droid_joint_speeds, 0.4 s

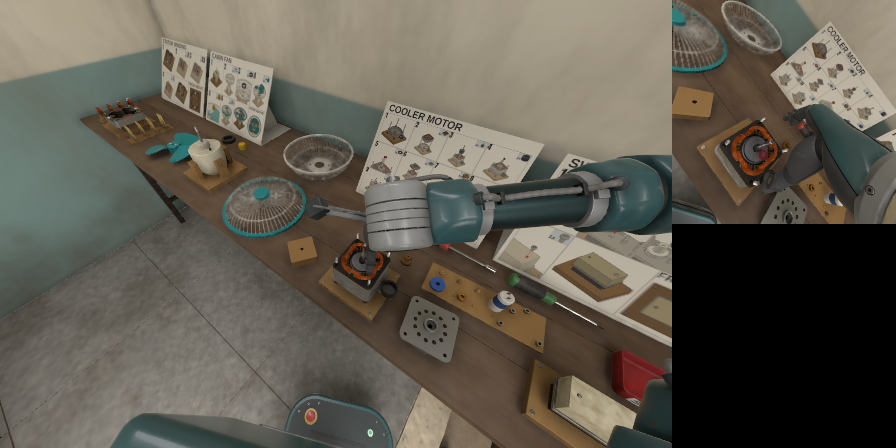R joints 106 32 -100 134 63 -88 105, 418 -5 175, -1 0 -100, 100 -2 -1, 96, tips 15 -12 123, 24 105 124, 7 106 125, -10 40 66, -21 39 60. Torso joints 648. Base. Camera 129 13 565, 63 13 -76, 20 -98 0

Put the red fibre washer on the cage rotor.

[0.07, -0.28, -0.06, -0.13, 0.11, -0.21, -0.16, 0.33, -0.001, 0.043, 0.002, 0.000, -0.042, 0.002, 0.000, -0.043, 0.000, 0.000, 0.000, 0.000, 0.000, 0.000, 0.000, 0.000, 0.000, 0.000, 0.000]
